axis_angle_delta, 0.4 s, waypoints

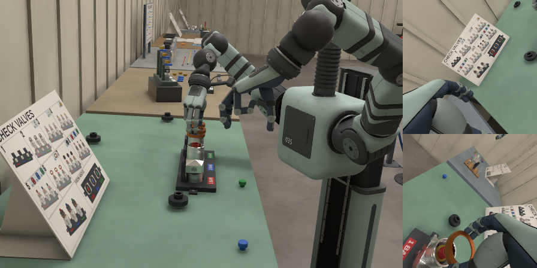R 412 -93 175, 0 0 -100, 65 76 0, 52, tips 13 5 104, 20 69 106, 5 69 106, -9 35 50. L 504 348 315, -1 0 -100, -82 57 1, 66, tips 13 0 105, 20 -79 106, 5 -78 106, -8 -34 55. Base. Camera 942 1082 547, -40 -87 -29, -91 41 5

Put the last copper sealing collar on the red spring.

right position: 0.0 0.1 -0.9; gripper: 3.7; thumb: 0.0 0.7 0.1; index: 0.0 -0.3 0.0; middle: 0.0 -0.2 0.0; ring: 0.0 0.0 0.0
left position: 0.0 0.0 0.0; gripper: 6.6; thumb: 0.0 0.0 0.0; index: 0.0 0.0 0.0; middle: 0.0 0.0 0.0; ring: 0.0 0.0 0.0
base: 0.0 0.0 0.0
